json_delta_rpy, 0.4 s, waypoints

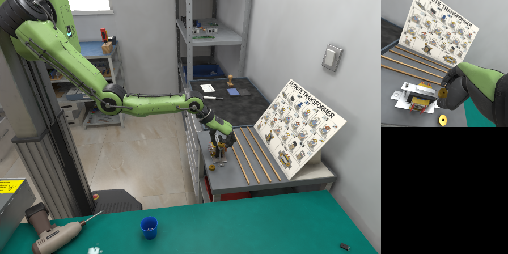R 680 -195 948, 3 7 -100, 98 -19 2, 31, tips 15 23 125, 23 70 126, 6 70 126, -10 40 66. Base. Camera 511 -952 1519, 5 84 -54, 100 -6 -1

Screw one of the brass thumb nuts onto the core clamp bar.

{"arm": {"position": {"x": -14.2, "y": 24.1, "z": 0.1}, "rotation": {"roll": -0.5, "pitch": 0.0, "yaw": 3.6}, "thumb": {"thumb_x": 0.2, "thumb_y": 0.1, "thumb_z": 0.0}, "index": {"index_x": -0.2, "index_y": -0.3, "index_z": 0.0}, "middle": {"middle_x": 0.0, "middle_y": 0.3, "middle_z": 0.2}, "ring": {"ring_x": 0.0, "ring_y": 0.3, "ring_z": 0.2}}}
